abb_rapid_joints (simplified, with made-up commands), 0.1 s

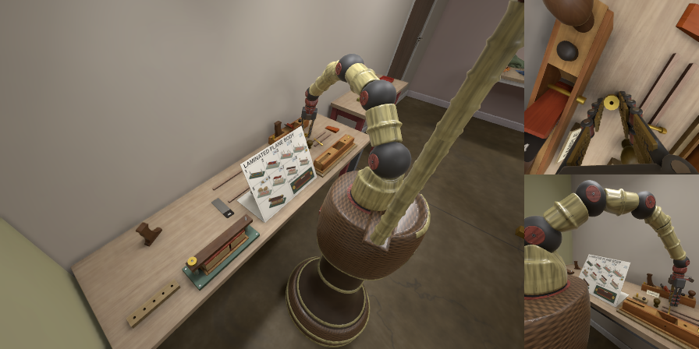R joints 49 49 26 59 0 45 -156, 513 -550 28, 0 -1 -100, -95 -30 0, 30. Torso joints 348. Base. Camera 105 758 914, 35 -63 -69, -86 -51 2
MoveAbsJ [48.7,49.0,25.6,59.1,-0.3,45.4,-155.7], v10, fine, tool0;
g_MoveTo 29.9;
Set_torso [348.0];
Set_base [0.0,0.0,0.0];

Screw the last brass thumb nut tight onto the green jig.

MoveAbsJ [48.7,46.3,25.8,60.9,-0.3,46.0,-155.8], v150, fine, tool0;
g_MoveTo 21.8;
Set_base [-0.1,0.0,0.0];
